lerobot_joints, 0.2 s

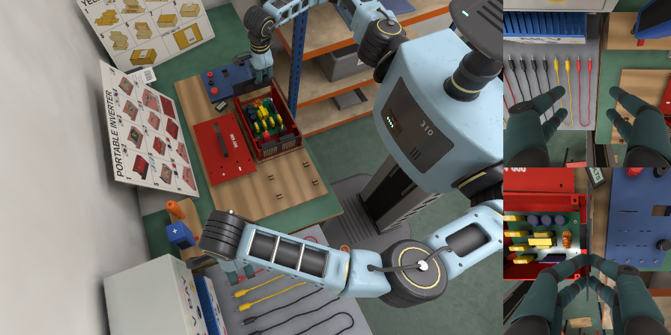R joints 97 102 -93 123 -91 93 -70, 339 -430 117, 1 -2 -100, 3 -100 2, 0, tips 19 -5 130, 19 7 130, -19 7 130, -19 -6 130. L joints 101 14 -95 50 -81 95 -52, 601 116 182, 0 0 -100, 2 -100 0, 60, tips 19 38 131, 19 -38 131, -19 -38 131, -19 37 131. Torso joints 677. Base. Camera 563 249 896, -9 -43 -90, -94 33 -6
{"right_j1.pos": 96.6, "right_j2.pos": 101.9, "right_j3.pos": -93.4, "right_j4.pos": 123.4, "right_j5.pos": -90.7, "right_j6.pos": 93.3, "right_j7.pos": -70.5, "right_grip.pos": 0, "right_thumb_x.pos": 18.8, "right_thumb_y.pos": -5.2, "right_thumb_z.pos": 130.5, "right_index_x.pos": 18.6, "right_index_y.pos": 7.1, "right_index_z.pos": 130.4, "right_middle_x.pos": -18.6, "right_middle_y.pos": 6.6, "right_middle_z.pos": 130.2, "right_ring_x.pos": -18.6, "right_ring_y.pos": -5.8, "right_ring_z.pos": 129.9, "left_j1.pos": 100.6, "left_j2.pos": 13.8, "left_j3.pos": -94.8, "left_j4.pos": 50.4, "left_j5.pos": -80.9, "left_j6.pos": 94.8, "left_j7.pos": -52.5, "left_grip.pos": 54, "left_thumb_x.pos": 18.6, "left_thumb_y.pos": 38.3, "left_thumb_z.pos": 131.3, "left_index_x.pos": 18.6, "left_index_y.pos": -38.3, "left_index_z.pos": 130.9, "left_middle_x.pos": -18.6, "left_middle_y.pos": -37.7, "left_middle_z.pos": 131.1, "left_ring_x.pos": -18.6, "left_ring_y.pos": 37.4, "left_ring_z.pos": 130.7, "t1.pos": 677.5, "forward.pos": 0.0, "left.pos": 0.0, "turn_left.pos": 0.0}

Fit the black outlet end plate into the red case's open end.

{"right_j1.pos": 95.4, "right_j2.pos": 102.0, "right_j3.pos": -94.6, "right_j4.pos": 123.4, "right_j5.pos": -91.8, "right_j6.pos": 91.1, "right_j7.pos": -70.6, "right_grip.pos": 0, "right_thumb_x.pos": 18.8, "right_thumb_y.pos": 15.0, "right_thumb_z.pos": 119.3, "right_index_x.pos": 18.6, "right_index_y.pos": -24.7, "right_index_z.pos": 106.6, "right_middle_x.pos": -18.6, "right_middle_y.pos": -23.3, "right_middle_z.pos": 108.9, "right_ring_x.pos": -18.6, "right_ring_y.pos": 22.3, "right_ring_z.pos": 110.9, "left_j1.pos": 100.6, "left_j2.pos": 13.8, "left_j3.pos": -94.8, "left_j4.pos": 50.4, "left_j5.pos": -80.9, "left_j6.pos": 94.8, "left_j7.pos": -52.5, "left_grip.pos": 54, "left_thumb_x.pos": 18.6, "left_thumb_y.pos": 38.1, "left_thumb_z.pos": 131.3, "left_index_x.pos": 18.6, "left_index_y.pos": -38.3, "left_index_z.pos": 130.6, "left_middle_x.pos": -18.6, "left_middle_y.pos": -37.9, "left_middle_z.pos": 131.1, "left_ring_x.pos": -18.6, "left_ring_y.pos": 37.0, "left_ring_z.pos": 130.7, "t1.pos": 677.5, "forward.pos": 0.1, "left.pos": 0.0, "turn_left.pos": 0.0}
